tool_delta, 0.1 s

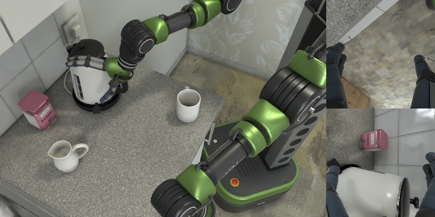R -240 706 627, -90 42 -7, -43 -89 13, 126, tips 0 -87 138, 12 86 139, -12 86 139. L 64 822 212, -11 99 -8, 92 13 37, 126, tips 0 75 145, 12 -74 147, -12 -74 147. Camera 885, 0 80 60, 100 0 0

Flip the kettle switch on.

R507494523491496484500t500500500i500500500m500500500 L500500500
